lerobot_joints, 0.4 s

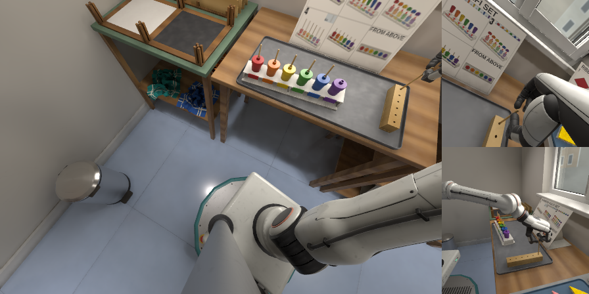R joints 11 21 81 3 42 -32, 782 -81 122, 10 0 -99, 99 3 10, 3, tips 25 49 153, 25 85 156, 9 61 104, -14 57 93, -31 56 84. Torso joints 270. Base. Camera -15 191 550, 28 23 -93, 63 -78 0
{"j1.pos": 10.7, "j2.pos": 20.8, "j3.pos": 81.3, "j4.pos": 3.0, "j5.pos": 42.2, "j6.pos": -31.6, "grip.pos": 2, "thumb_x.pos": 24.7, "thumb_y.pos": 49.0, "thumb_z.pos": 152.9, "index_x.pos": 25.5, "index_y.pos": 84.7, "index_z.pos": 155.7, "middle_x.pos": 9.0, "middle_y.pos": 61.2, "middle_z.pos": 104.1, "ring_x.pos": -14.0, "ring_y.pos": 57.0, "ring_z.pos": 92.7, "little_x.pos": -30.6, "little_y.pos": 55.5, "little_z.pos": 83.6, "t1.pos": 269.9, "forward.pos": 0.0, "left.pos": 0.0, "turn_left.pos": 0.0}

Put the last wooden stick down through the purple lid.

{"j1.pos": 10.7, "j2.pos": 20.8, "j3.pos": 82.1, "j4.pos": 3.6, "j5.pos": 41.3, "j6.pos": -31.6, "grip.pos": 2, "thumb_x.pos": 24.4, "thumb_y.pos": 49.7, "thumb_z.pos": 154.8, "index_x.pos": 25.5, "index_y.pos": 83.5, "index_z.pos": 156.9, "middle_x.pos": 9.1, "middle_y.pos": 61.6, "middle_z.pos": 105.6, "ring_x.pos": -14.1, "ring_y.pos": 57.1, "ring_z.pos": 92.9, "little_x.pos": -30.1, "little_y.pos": 55.2, "little_z.pos": 84.7, "t1.pos": 269.9, "forward.pos": -0.1, "left.pos": 0.1, "turn_left.pos": 0.0}
